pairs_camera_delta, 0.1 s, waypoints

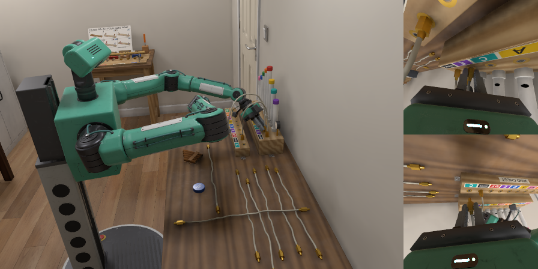R 119 -25 1594, 65 48 58, -40 -44 81, 15. L 308 -35 1695, 59 80 -9, 67 -42 62, 15. Base. Camera 921, -6 -87 -49

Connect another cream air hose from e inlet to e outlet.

R: position x=+0 y=-1 z=+0 rotation rx=+0.1 ry=-0.2 rz=+0.3 grip=-15 | L: position x=+1 y=+3 z=+2 rotation rx=+0.2 ry=-0.2 rz=+0.3 grip=-15 | base forward=+1 left=+0 turn_left=+0.0
